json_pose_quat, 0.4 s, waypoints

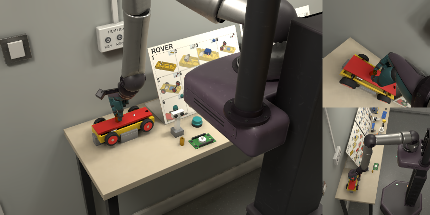R 539 179 90, 0 0 -100, 100 0 0, 5, tips 14 32 125, 16 59 126, 6 45 70, -10 42 62, -21 40 57. Base. Camera -474 589 884, 71 -41 -57, -51 -86 -1
{"arm": {"position": [0.539, 0.179, 0.090], "rotation": [0.002, -0.708, -0.706, -0.001], "gripper": 0.005, "thumb": [0.014, 0.032, 0.125], "index": [0.016, 0.059, 0.126], "middle": [0.006, 0.045, 0.070], "ring": [-0.010, 0.042, 0.062], "little": [-0.021, 0.040, 0.057]}, "base": [0.000, 0.000, 0.000]}

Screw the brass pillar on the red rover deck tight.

{"arm": {"position": [0.539, 0.180, 0.090], "gripper": 0.012, "thumb": [0.013, 0.027, 0.125], "index": [0.017, 0.064, 0.126], "middle": [0.006, 0.045, 0.069]}}
